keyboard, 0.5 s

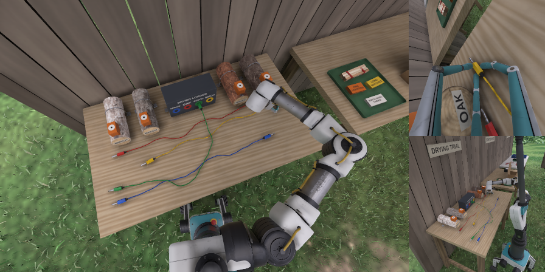R 417 833 536, 64 64 43, -53 77 -36, 22, tips 0 -18 199, 15 7 199, -16 7 199. Base. Camera 848, 0 93 36, 100 0 0

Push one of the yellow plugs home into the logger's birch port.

> f4 x22 thumb 0 8 -1 index -8 -4 -1 middle 8 -5 -2
